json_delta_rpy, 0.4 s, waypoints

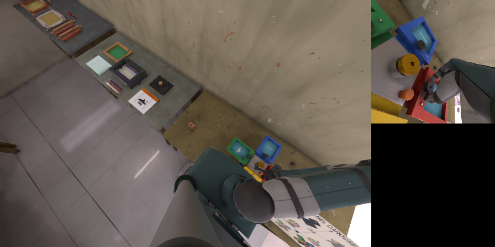R 362 -236 943, -7 -35 -93, 98 -21 1, 22, tips 15 21 124, 15 72 125, 6 44 74. Base. Camera -18 210 1854, 27 24 -93, 66 -75 0

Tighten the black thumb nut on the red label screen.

{"arm": {"position": {"x": -0.3, "y": -0.7, "z": 0.7}, "rotation": {"roll": -0.2, "pitch": 0.0, "yaw": 0.2}, "grip": 0.16, "thumb": {"thumb_x": 0.0, "thumb_y": 5.0, "thumb_z": 0.0}, "index": {"index_x": -1.0, "index_y": -5.0, "index_z": 0.0}, "middle": {"middle_x": 0.0, "middle_y": 0.1, "middle_z": -0.4}}}
